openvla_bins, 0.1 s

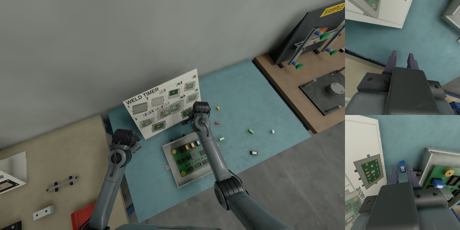R 134 47 855, 0 37 93, 67 70 -27, 28. L -203 169 768, 0 36 93, 65 71 -27, 32. Base. Camera 1714, 0 -36 -93

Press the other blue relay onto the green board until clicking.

128 130 134 130 128 128 62 128 128 128 128 128 128 86 128 128 128
